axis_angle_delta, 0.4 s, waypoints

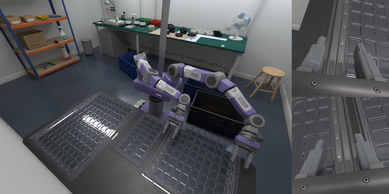R 512 347 63, 83 -1 -56, 0 -100 1, 50. L 473 710 63, 82 -1 -57, -1 -100 0, 50. Camera 985 479 742, -65 -40 -65, -54 84 1

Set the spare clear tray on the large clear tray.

right position: 1.0 0.0 0.1; rotation: 0.89 -0.37 0.28 0.6
left position: 0.9 0.0 0.2; rotation: 0.95 -0.29 0.11 0.6
